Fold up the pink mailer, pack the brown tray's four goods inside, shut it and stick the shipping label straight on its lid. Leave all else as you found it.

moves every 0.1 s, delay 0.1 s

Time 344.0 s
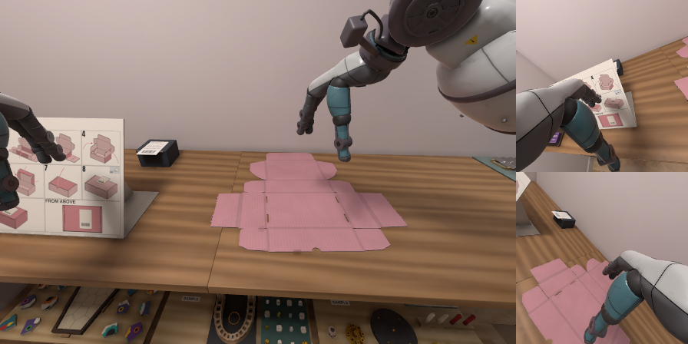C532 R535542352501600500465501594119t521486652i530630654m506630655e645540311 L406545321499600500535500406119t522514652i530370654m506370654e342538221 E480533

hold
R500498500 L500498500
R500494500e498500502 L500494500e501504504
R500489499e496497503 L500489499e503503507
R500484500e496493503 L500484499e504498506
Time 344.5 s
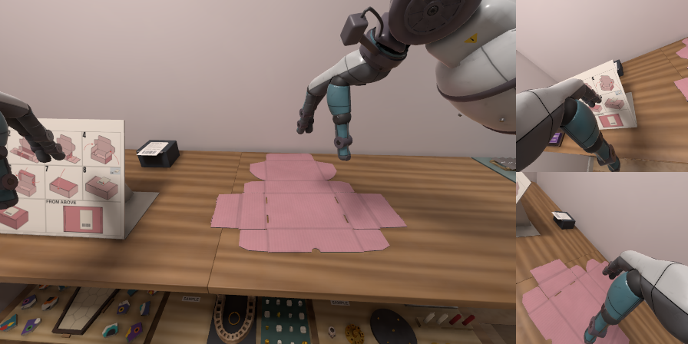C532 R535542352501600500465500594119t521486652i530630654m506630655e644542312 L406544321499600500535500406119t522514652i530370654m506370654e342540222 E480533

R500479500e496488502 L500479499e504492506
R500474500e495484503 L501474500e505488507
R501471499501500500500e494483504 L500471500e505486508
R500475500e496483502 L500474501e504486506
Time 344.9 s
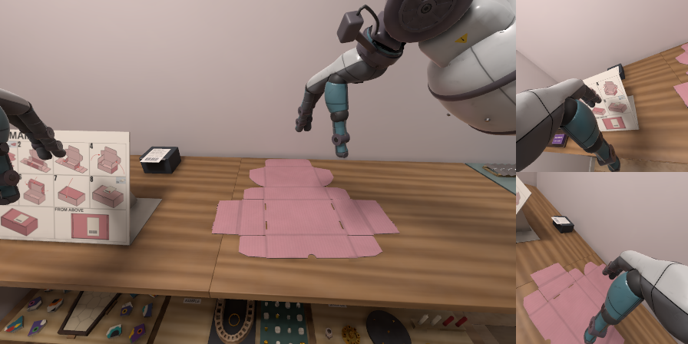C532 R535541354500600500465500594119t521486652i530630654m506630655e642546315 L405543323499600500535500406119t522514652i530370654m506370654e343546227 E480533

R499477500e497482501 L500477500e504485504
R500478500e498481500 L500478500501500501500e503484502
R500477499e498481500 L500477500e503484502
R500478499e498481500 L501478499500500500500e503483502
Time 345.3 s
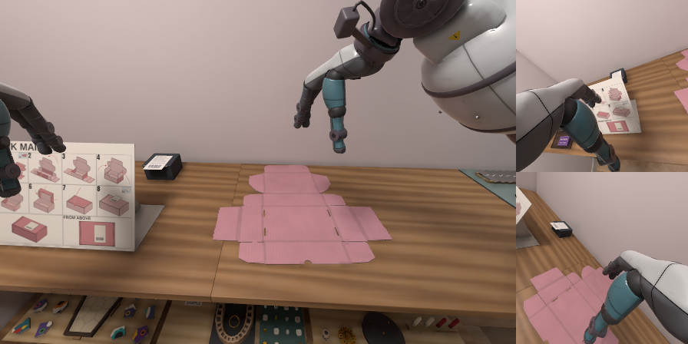C532 R534540356500600501465500594119t521486652i530630654m506630655e639547317 L404542325499600501535501406119t522514652i530370654m506370654e344549231 E480533

R500479500e498481499 L501479500e503483501
R500479500e499481499 L500479500e503483501
R500477500e499480499 L500478500e503482501
R500478500e499481498 L500479500e503483500
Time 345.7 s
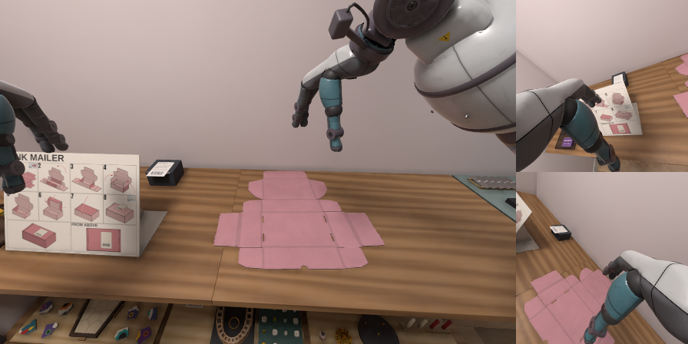C532 R533540358500600500465500594119t521486652i530630654m506630655e637548320 L403542327499600501535501406119t522514652i530370654m506370654e344551234 E480533

R500477500e499479498 L500477500e504482500
R500477500e500477497 L500476500e504480499
R500477500e501476496 L500476500e504479498
R500477500e501477495 L500478499e504480498
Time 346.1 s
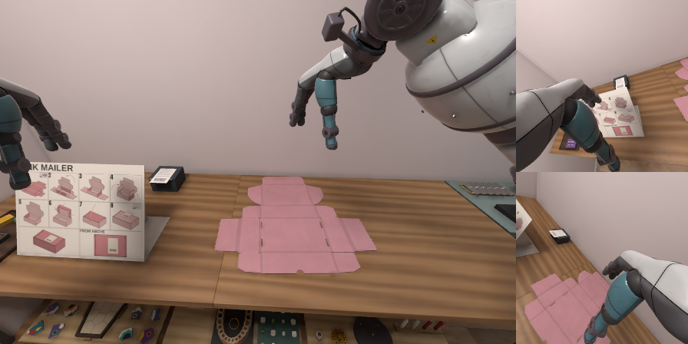C532 R532541362500600501465500594119t521486652i530630654m506630655e636550322 L402543331499600501535501406119t522514652i530370654m506370654e345554237 E480533

R500478500e500478495 L500479499e504482497
R500481499e501479494 L500480500e505482497
R500483500e502479493 L500483501e506483496
R500487501e503480491 L500488501e506486494
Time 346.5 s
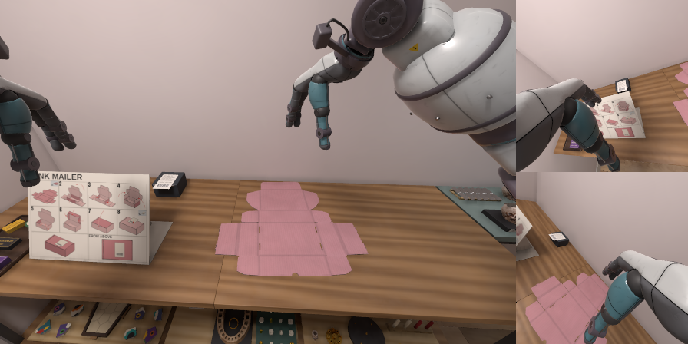C532 R530543366500600500465500594119t521486652i530630654m506630655e634552325 L400545336499600501535501406119t522514652i530370654m506370654e345557241 E480533

R499493501e502486493 L500494501e505493495
R499500501499500500500 L499500502499500500500e504502500
L499504501e503506503
R500500502
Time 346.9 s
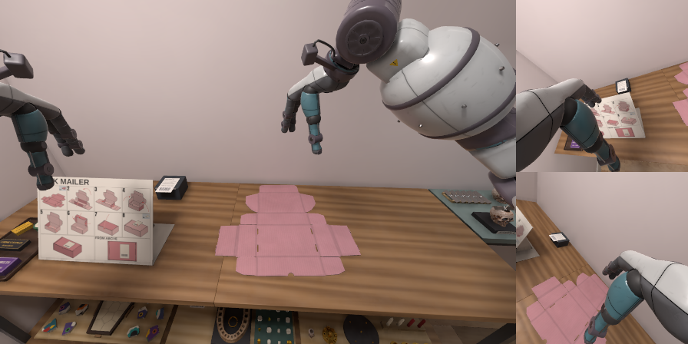C532 R528549371501600499465501594119t521486652i530630654m506630655e633553327 L398551340499600499535500406119t522514652i530370654m506370654e346561244 E480533

hold
hold
L501498499
B497499494
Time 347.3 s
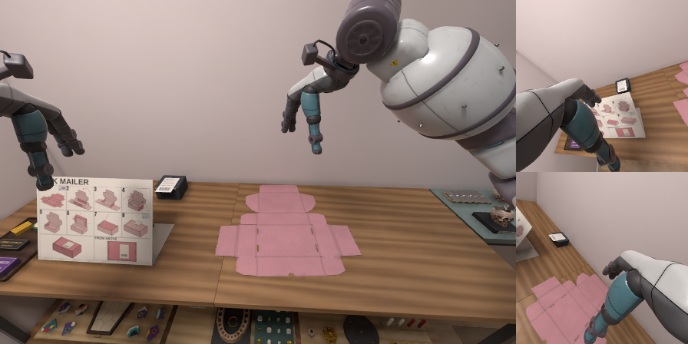C532 R528548371501600499465501594119t521486652i530630654m506630655e633553327 L398551340499600500535500406119t522514652i530370654m506370654e346562244 E480533

B491498481
B482497465
B475497450
B469496439
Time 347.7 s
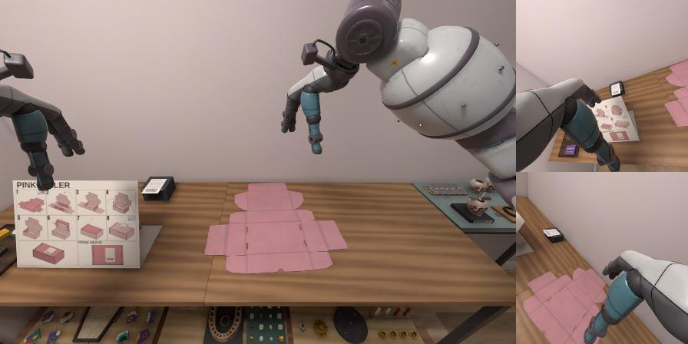C533 R528549371501600499465501594119t521486652i530630654m506630655e631553329 L399552340500600499535499406119t522514652i530370654m506370654e346562241 E480533

B465495432
B464495431
B466496433
B470497440
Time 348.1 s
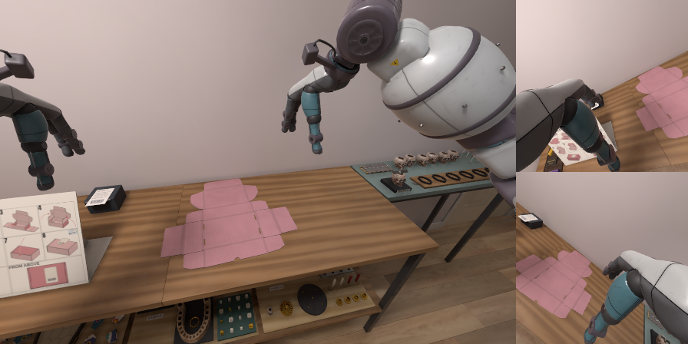C532 R528548371500600500465501594119t521486652i530630654m506630655e628553331 L399551340499600500535500406119t522514652i530370654m506370654e343562242 E480533

B476497451
B484497466
B492498482
hold
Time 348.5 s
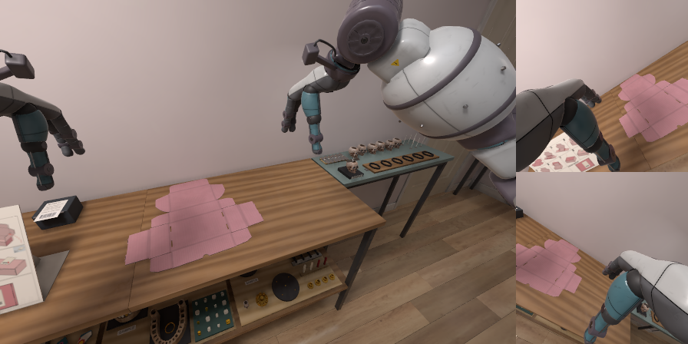C532 R528548371500600500465500594119t521486652i530630654m506630655e631553328 L398551340499600500535500406119t522514652i530370654m506370654e345562245 E480533

hold
hold
hold
hold
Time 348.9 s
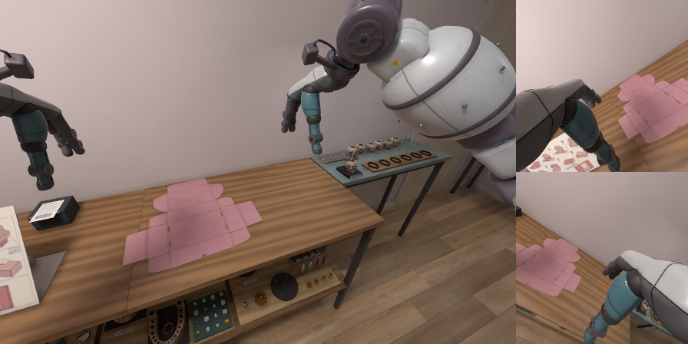C532 R528548371501600499465501594119t521486652i530630654m506630655e634553326 L399551340499600500535500406119t522514652i530370654m506370654e347562244 E480533

hold
hold
hold
hold
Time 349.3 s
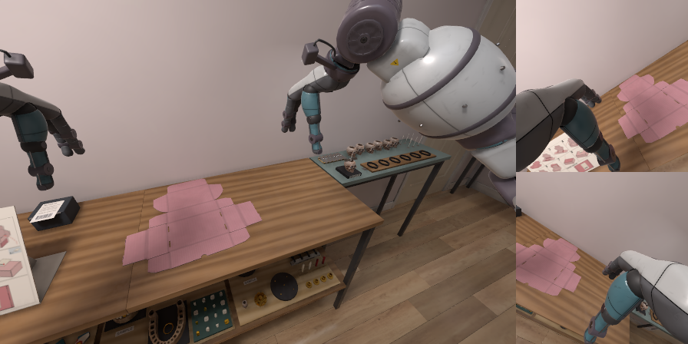C532 R528548371501600500465501594119t521486652i530630654m506630655e633553327 L399551340499600500535500406119t522514652i530370654m506370654e346562245 E480533

hold
E510505
E536517
E569532
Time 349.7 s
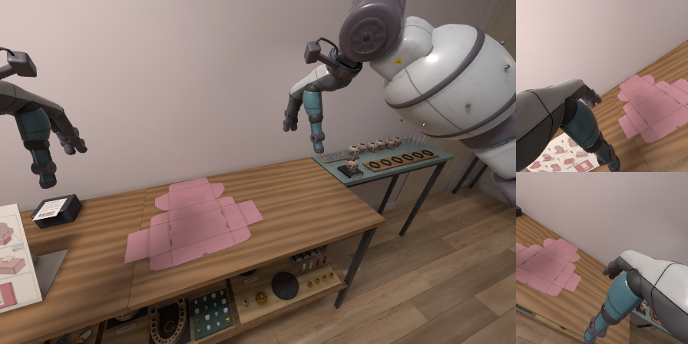C533 R531548371501600500467501594119t521486652i530630654m506630655e635553324 L401551342499600500533500406119t522514652i530370654m506370654e346561248 E481533

E597545
E609551
E600547
R500500500 L500500500 E572534
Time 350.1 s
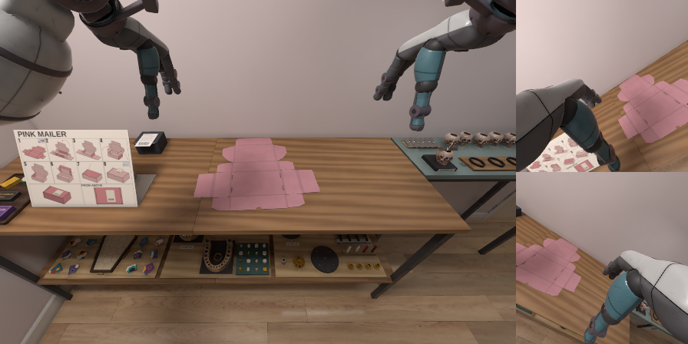C543 R583544350500600499505501600119t521486652i530630654m506630655e661549267 L452547374499600500495500400119t522514652i530370654m506370654e365558307 E503544

hold
hold
hold
hold
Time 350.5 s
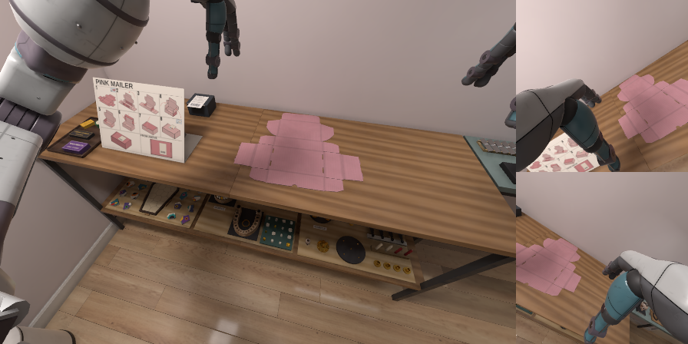C548 R604543334500600499524501597119t521486652i530630654m506630655e665547238 L480545382499600500476500403119t522514652i530370654m506370654e382556332 E514549

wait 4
R498501501500500501500
R495503502500500503500
R491505503499501506500
R488507503499501508500e500503500
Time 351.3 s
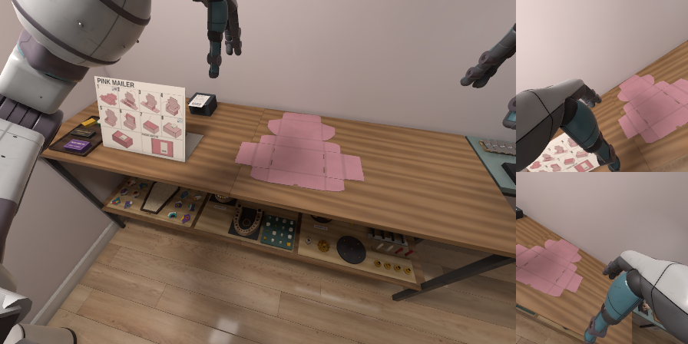C549 R603543334497600499524502597119t521486652i530630654m506630655e665548238 L480545382499600500476500403119t522514652i530370654m506370654e383556333 E514549

R485508504499501510500e500502499
R482509505498501513500e499503501
R478510506497502516500e499505502
R475511506496503518500e499507502
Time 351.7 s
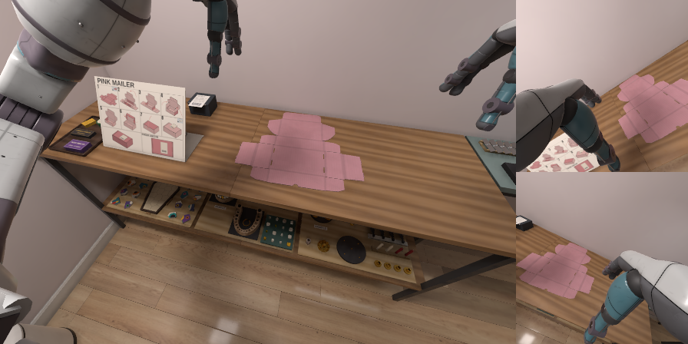C549 R595547336481598496525509596119t521486652i530630654m506630655e665549238 L480545382499600500476500403119t522514652i530370654m506370654e383556333 E514549

R472510506495504520500e499508502
R470509506494505522500e498508503
R467508506493506524500e498509503
R466506506491507527500e498510502
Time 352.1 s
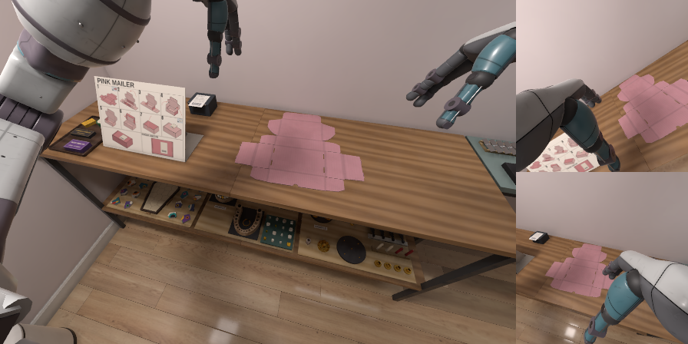C549 R581551338452587491527525593119t521486652i530630654m506630655e664552240 L480545382499600500476500403119t522514652i530370654m506370654e383556333 E514549

R466505506489509529500e498512502
R466502507486510530500e498512502
R467500508484511532500e497513503
R469495510481513534500e497513502
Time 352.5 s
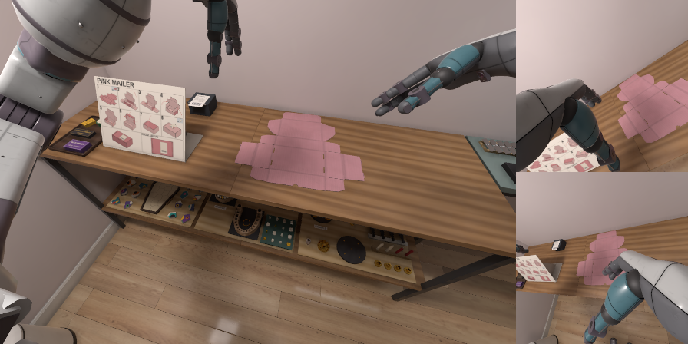C549 R565551341419557486522552583119t521486652i530630654m506630655e663557241 L480545382499600500476500403119t522514652i530370654m506370654e383556333 E514549

R472496512478514535500e497516501
R477492515475514536500e496515502
R482492519472515537500e496516501
R488493523468516537500e496517501
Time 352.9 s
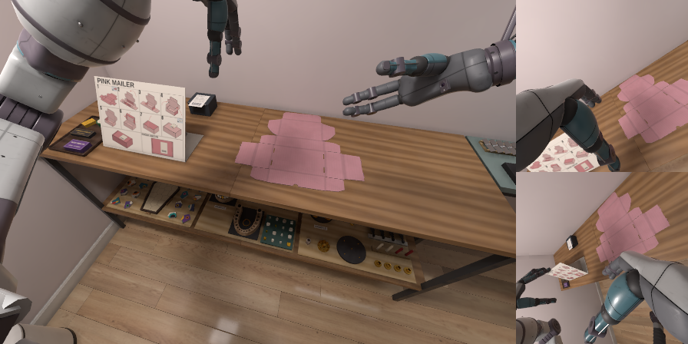C549 R552546347400505495501583556119t521486652i530630654m506630655e662563243 L480545382499600500476500403119t522514652i530370654m506370654e383556333 E514549

R494496527465516538500e495518501
R500500530463516538500e495519500
R506503532461516539500e495518499
R509506532459514539500e496515498
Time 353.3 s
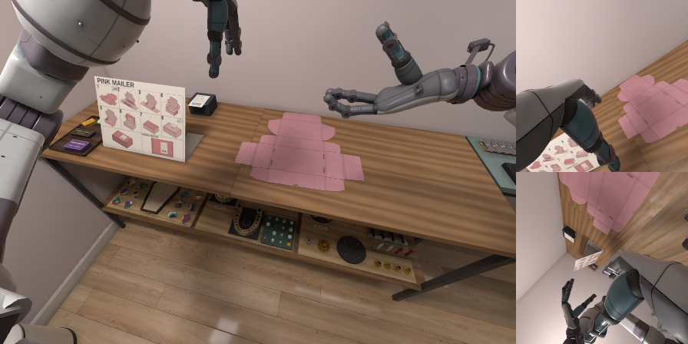C549 R551542360414458529459591512119t521486652i530630654m506630655e659570244 L480545382499600500476500403119t522514652i530370654m506370654e383556333 E514549

R512510532457513539500e496513498
R516516532455512540500e497512497
R518527531454511541500e497513497
R518532529454511540500e497513497
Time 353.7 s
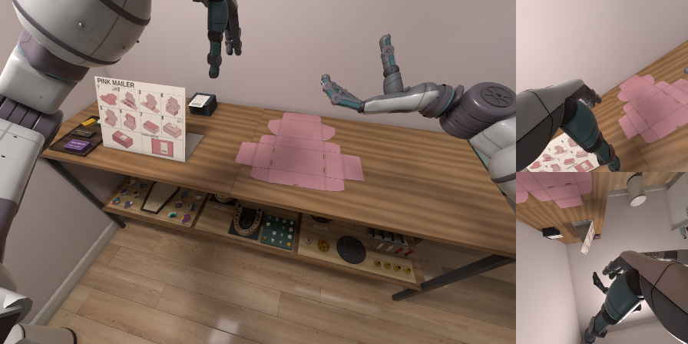C549 R558547377454453575415546476119t521486652i530630654m506630654e658576243 L480545382499600500476500403119t522514652i530370654m506370654e383556333 E514549

R508519521460510538500e496510499
R495502510467509535500e496507502
R486496501470507532500e497504504
R482503497469506530500
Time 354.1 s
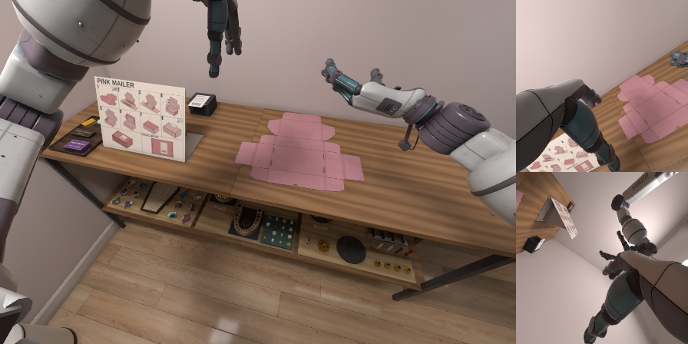C549 R561555386483487598404480481119t521486652i530630654m506630654e656580243 L480545382499600500476500403119t522514652i530370654m506370654e382556333 E514549

R480509494468506529500
R486512493469506526500
R503512498473510520500e499502502
R518509503476513515500e500500501
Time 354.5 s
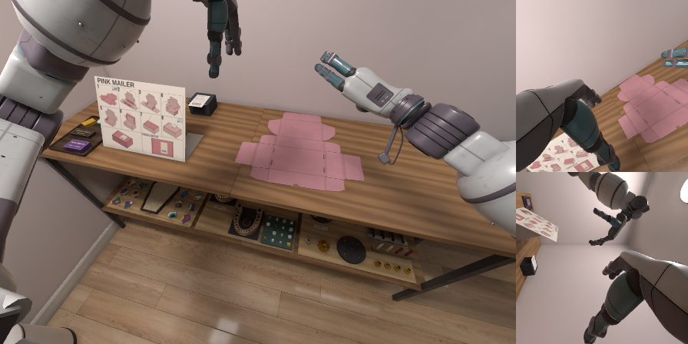C549 R556561383490529595420440510119t521486652i530630654m506630654e655581246 L480545382499600500476500403119t522514652i530370654m506370654e383556333 E514549

R522510503478514513500e500499500
R522510500479514512500e501497500
R519511496480513512500
R517513492480513511500
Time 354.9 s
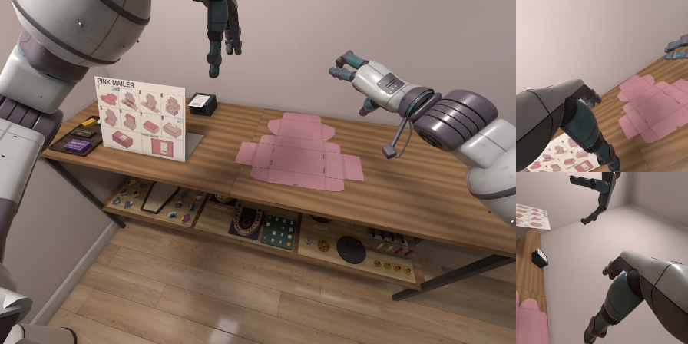C549 R565567383500558581439436546119t521486652i530630654m506630654e655581246 L480545382499600500476500403119t522514652i530370654m506370654e383556333 E514549

R516511490481513510500
R515512487482513509500e500499501
R513513485482512509500e500500501
R511512484483511508500e500499501
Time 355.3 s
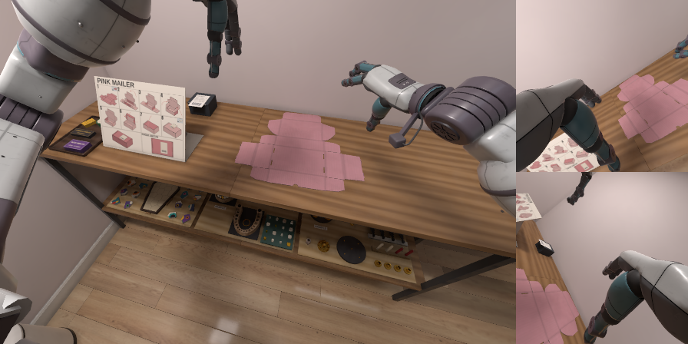C549 R572574377503579562460445573119t521486652i530630654m506630654e656580246 L480545382499600500476500403119t522514652i530370654m506370654e383556333 E514549

R510510484484510506500e500497501
R509510483485510505500e500498501
R508509482486509505500e501498501
R507508482487509504500e501499501
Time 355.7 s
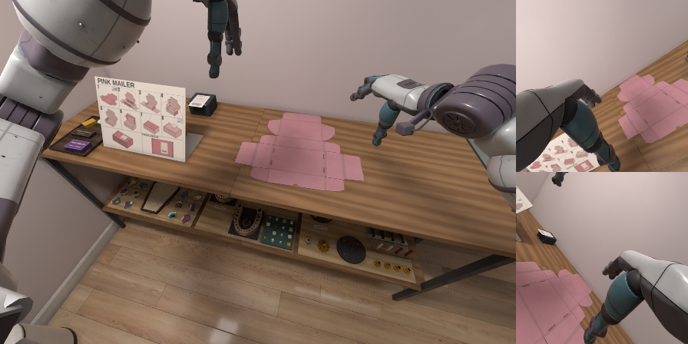C549 R576579370502591541477460589119t521486652i530630654m506630654e656579246 L480545382499600500476500403119t522514652i530370654m506370654e383556333 E514549

R507506483489508504500e500499502
R505505485490507503500e500498501
R505506485490506502500e500499502
R504502487492505502500
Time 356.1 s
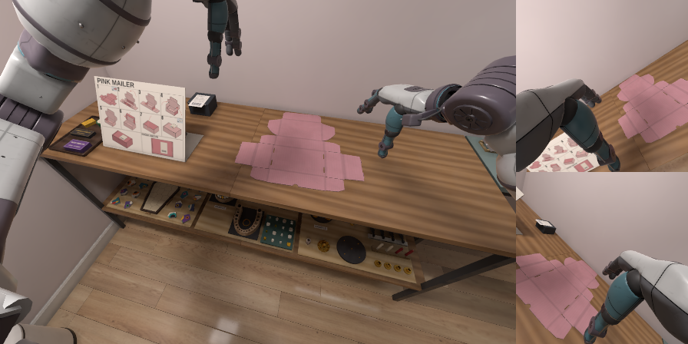C549 R579582361501597526489474596119t521486652i530630654m506630654e656579246 L480545382499600500476500403119t522514652i530370654m506370654e383556333 E514549

R503505488493505502500
R503502491494504501500
R502501493495503500500
R501501494497502500500
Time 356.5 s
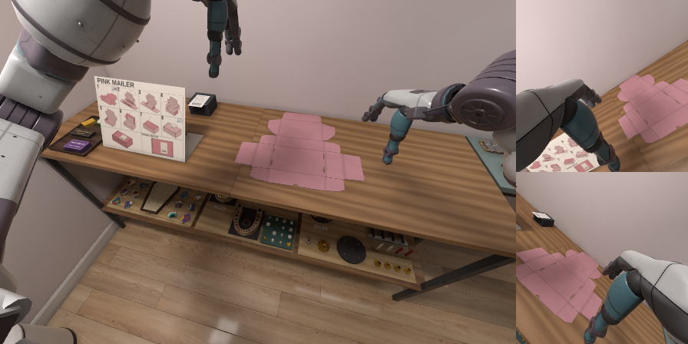C549 R580583356500599516496484599119t521486652i530630654m506630654e656578246 L480545382499600500476500403119t522514652i530370654m506370654e383556333 E514549

R501501496498501500500
hold
hold
R494510514500496499500 L508524491503500499500t500499500i500501500m500501500e485500490
